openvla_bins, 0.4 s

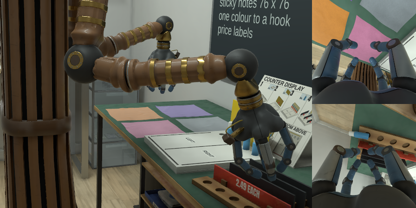R 288 166 1099, 31 91 28, 5 -31 95, 37, tips 0 -29 179, 29 0 179, 0 28 178, -28 0 178. L 25 -73 1958, -4 97 23, 99 2 10, 60, tips 0 40 179, 40 0 179, 0 -40 179, -40 0 179. Base. Camera 548, 4 -97 -23

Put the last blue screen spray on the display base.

134 140 122 135 122 149 50 128 128 128 128 128 128 128 128 128 128 128 128 128 128 128 128 128 128 79 128 128 128 128 128 128 128 128 128 128 128 128 128 128 128
